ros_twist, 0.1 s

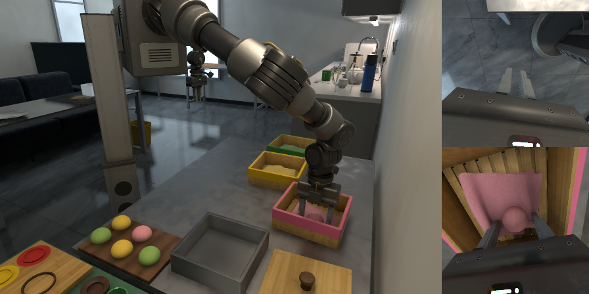R 384 -553 35, 0 0 -100, 57 -82 1, 66. L 329 330 222, -1 0 -100, -90 -44 1, 16. Base. Camera -142 -1082 548, 36 85 -38, 92 -40 -1

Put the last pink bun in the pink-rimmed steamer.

right_twist: {linear: {x: -0.001, y: 0.002, z: 0.021}, angular: {x: 0.00, y: 0.00, z: 0.00}}
right_gripper: {position: 0.066}
left_twist: {linear: {x: 0.000, y: 0.000, z: 0.000}, angular: {x: 0.00, y: 0.00, z: 0.00}}
left_gripper: {position: 0.016}
cmd_vel: {linear: {x: 0.000, y: 0.000}, angular: {z: 0.00}}
